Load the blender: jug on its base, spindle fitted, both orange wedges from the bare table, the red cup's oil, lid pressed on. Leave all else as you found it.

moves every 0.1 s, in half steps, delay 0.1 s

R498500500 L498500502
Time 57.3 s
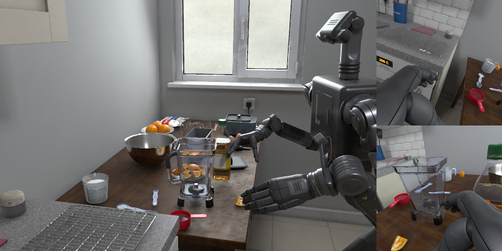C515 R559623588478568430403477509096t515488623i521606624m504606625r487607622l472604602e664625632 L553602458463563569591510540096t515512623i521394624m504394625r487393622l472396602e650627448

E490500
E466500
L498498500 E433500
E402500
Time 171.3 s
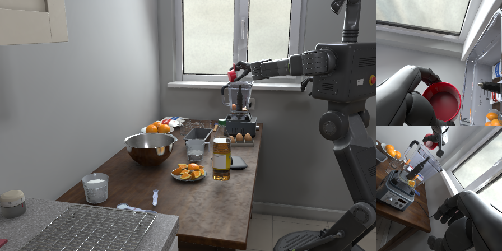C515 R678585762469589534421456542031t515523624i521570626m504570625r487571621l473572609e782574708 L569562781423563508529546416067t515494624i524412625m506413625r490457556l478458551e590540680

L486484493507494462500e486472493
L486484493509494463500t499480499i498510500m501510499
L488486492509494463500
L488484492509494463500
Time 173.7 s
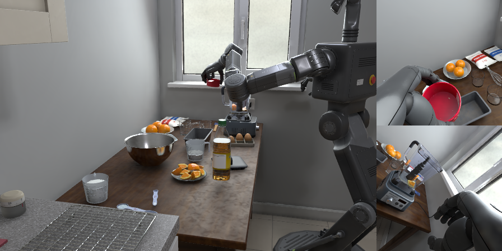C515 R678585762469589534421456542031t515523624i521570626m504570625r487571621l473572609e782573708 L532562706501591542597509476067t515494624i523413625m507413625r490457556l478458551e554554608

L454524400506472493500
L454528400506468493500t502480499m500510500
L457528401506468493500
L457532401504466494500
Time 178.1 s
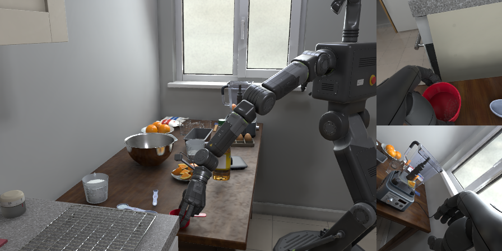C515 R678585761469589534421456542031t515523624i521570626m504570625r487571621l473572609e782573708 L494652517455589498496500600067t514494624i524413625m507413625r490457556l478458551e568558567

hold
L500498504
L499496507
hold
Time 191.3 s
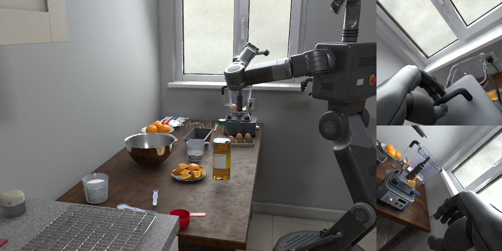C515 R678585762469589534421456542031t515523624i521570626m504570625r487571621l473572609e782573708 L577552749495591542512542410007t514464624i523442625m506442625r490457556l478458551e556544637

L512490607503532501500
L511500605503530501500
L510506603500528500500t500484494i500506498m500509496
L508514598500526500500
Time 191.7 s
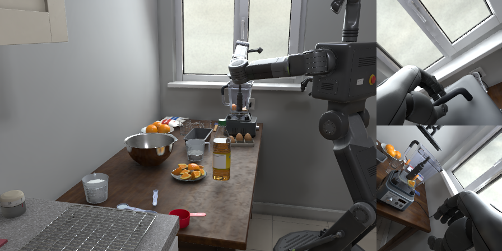C515 R678585762470589534421456542031t515523624i521570626m504570625r487571621l473572609e782573708 L580551772505591542491542410007t514464624i523442625m506442625r490457556l478458551e565540656

L506516590502522499500
L503516569500516500500
L503512545501510502500
L500508520
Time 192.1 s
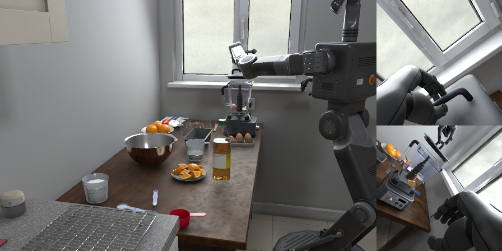C515 R678585762469589534421456542031t515523624i521570626m504570625r487571621l473572609e782573708 L581554788510591541479542412007t514464624i524442625m506442625r490457556l478458551e579537672

hold
L497500495500500500500
L500500496
hold
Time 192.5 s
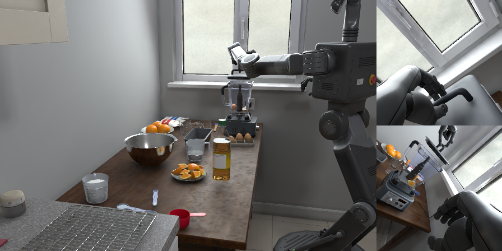C515 R678585762469589534421456542031t515523624i521570626m504570625r487571621l473572609e782573708 L581555789510590541478543412007t514464624i524442625m506442625r490457556l478458551e580537673

hold
hold
L499496494
L498496492
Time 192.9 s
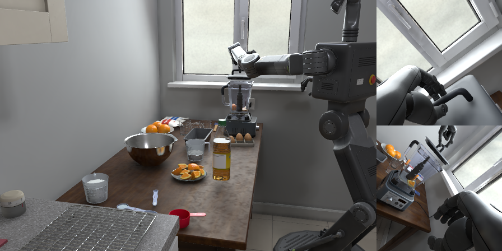C515 R678585762469589534421456542031t515523624i521570626m504570625r487571621l473572609e782573708 L581555789510591541478543412007t514464624i524442625m506442625r490457556l478458551e580537673

hold
hold
hold
L502500495496500495500
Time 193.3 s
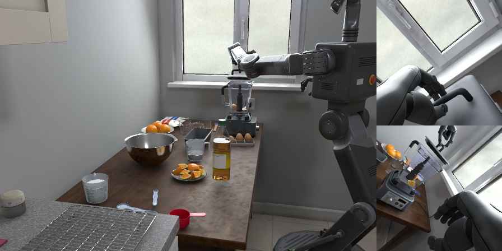C515 R678585762469589534421456542031t515523624i521570626m504570625r487571621l473572609e782573708 L581555789510591541478542412007t514464624i524442625m506442625r490457556l478458551e580537673

L502506495492500493500
L500508496491498491500
L498510496492498493500
L498512496496500495500
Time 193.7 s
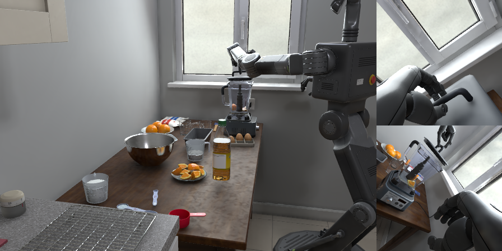C515 R678585762469589534421456542031t515523624i521570626m504570625r487571621l473572609e782573708 L581557788515592536482538409007t514464624i524442625m506442625r490457556l478458551e582536675

L499514498
L496512502
L495508503503500503500
L496504502506500504500
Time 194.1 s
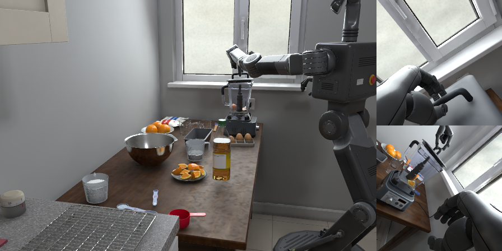C515 R678585762469589534421456542031t515523624i521570626m504570625r487571621l473572609e782573708 L581560789516592536481538410007t514464624i524442625m506442625r490457556l478458551e583537676

L497504499509500505500
L498504496510498507500t501484494i499505498m500510495
L500508491510498507500
L502508490506500504500
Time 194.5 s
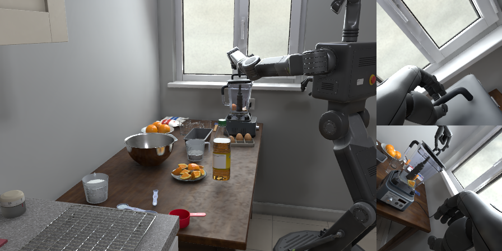C515 R678585762469589534421456542031t515523624i521570626m504570625r487571621l473572609e782573708 L581562789511590542480543412007t514464624i524442625m507442625r490457556l478458551e581541673

L502508490
hold
L500498496502500499500
L501496497
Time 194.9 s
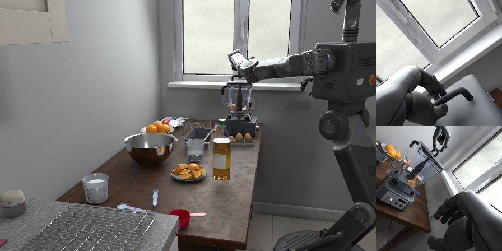C515 R678585762469589534421456542031t515523624i521570626m504570625r487571621l473572609e782573708 L581563789511590543480544413007t515464624i524442625m507442625r490457556l478458551e579543671

hold
hold
hold
hold
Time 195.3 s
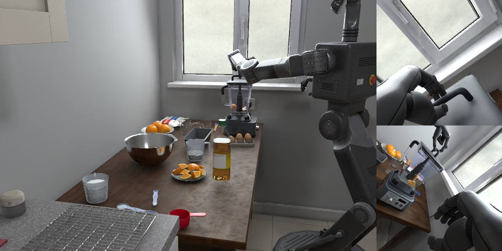C515 R678585762469589534421456542031t515523624i521570626m504570625r487571621l473572609e782573708 L581563789511590543480544413007t515464624i524442625m507442625r490457556l478458551e579544671

hold
hold
L500498496
L501502497
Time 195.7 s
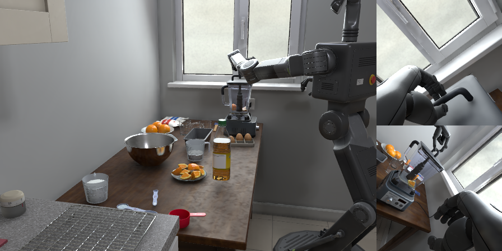C515 R678585762469589534421456542031t515523624i521570626m504570625r487571621l473572609e782573708 L581563788511590543480544413007t514464624i524442625m507442625r490457556l478458551e579544671

L499506498
L499510498t502483494
L499512498
L499516498
